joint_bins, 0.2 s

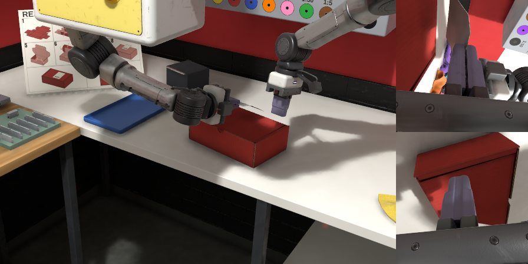R joints 79 34 -123 98 87 -56 -16, 427 -182 141, -21 4 -98, -96 17 21, 0. L joints 28 13 -96 97 -52 -81 6, 379 -60 150, 96 -17 -21, 21 -4 98, 0. Torso joints 572. Camera -758 -671 701, 76 48 -45, 54 -84 3

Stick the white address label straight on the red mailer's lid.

128 128 128 128 128 128 128 0 127 127 128 123 126 130 131 0 128
